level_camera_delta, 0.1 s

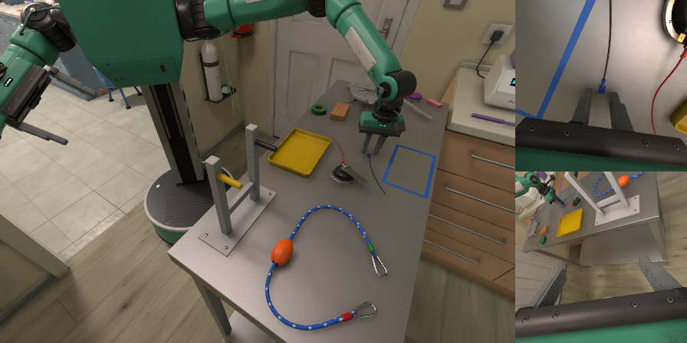R -392 257 446, 80 60 2, -30 43 -85, 110. L 349 487 594, -1 100 0, -97 -1 24, 26. Camera 505, -2 70 72, 100 2 0

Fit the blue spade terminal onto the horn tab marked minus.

R500500500500500500500 L499505499500499500500
